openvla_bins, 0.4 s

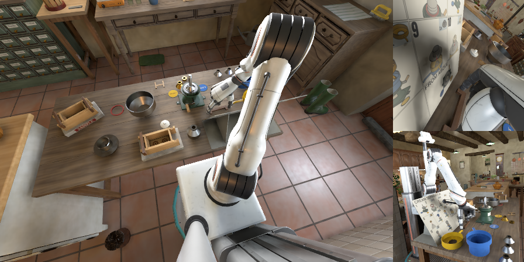R 139 -136 892, 0 47 88, -95 28 -15, 83, tips 22 -5 176, 21 138 178, 9 62 105, -14 57 94, -30 55 85. Base. Camera 739, 0 -47 -88

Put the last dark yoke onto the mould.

128 129 129 128 128 128 124 127 135 127 128 119 128 128 128 128 128 128 128 128 128 128 128 128 128
